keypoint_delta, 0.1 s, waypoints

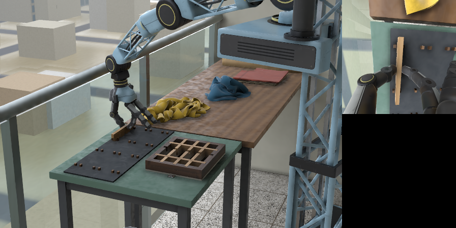R -196 814 2236, 9 100 2, 91 -7 -40, 9, tips 0 -17 176, 30 124 157, 0 15 179, -30 125 157. Camera 856, 0 32 95, 100 0 0

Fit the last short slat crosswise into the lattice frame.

R500494500508499496492500503t500523487i500494505m500465479r500493506
